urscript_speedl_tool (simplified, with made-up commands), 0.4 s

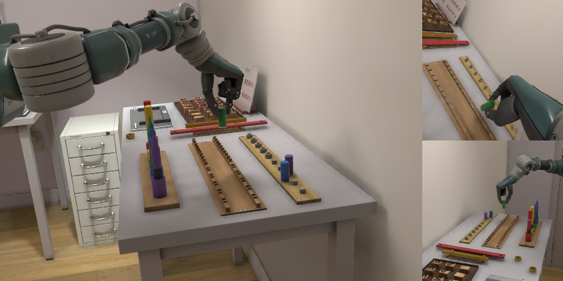R 11 225 948, 1 100 0, 82 -1 58, 5, tips 15 31 124, 16 59 125, 7 44 64, -10 41 57, -22 41 51. Base. Camera 1177, -2 30 95, 100 7 0

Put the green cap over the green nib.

speedl(in_tool([0.105, -0.172, -0.091, 0.01, 0.00, -0.02]), a=5)
rq_move(255)
set_thumb([0.000, 0.000, 0.000])
set_index([0.000, 0.000, 0.000])
set_middle([0.000, 0.003, -0.002])
set_ring([0.000, 0.005, -0.002])
set_little([0.000, 0.000, 0.000])
set_base([0.000, 0.000, 0.000])
